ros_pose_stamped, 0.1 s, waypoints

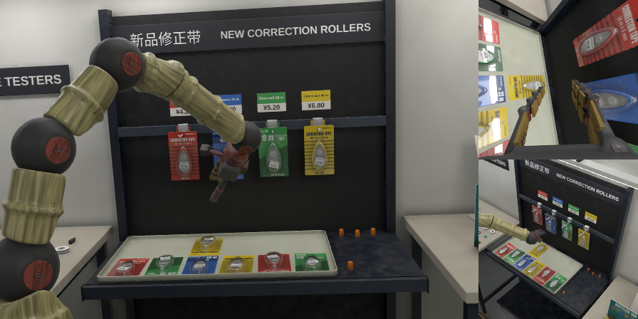R 703 -239 200, 65 44 -62, 71 -8 70, 62. Base. Camera -862 -551 566, 97 15 -18, 14 -99 -5
pose: {position: {x: 0.7031, y: -0.2393, z: 0.1999}, orientation: {x: 0.599, y: 0.670, z: 0.424, w: 0.109}}
gripper: {position: 0.0619}
base: {forward: 0.0000, left: 0.0000, turn_left: 0.000}

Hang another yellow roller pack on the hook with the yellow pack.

pose: {position: {x: 0.7056, y: -0.2219, z: 0.1719}, orientation: {x: 0.390, y: 0.866, z: 0.278, w: 0.145}}
base: {forward: -0.0002, left: 0.0005, turn_left: 0.000}
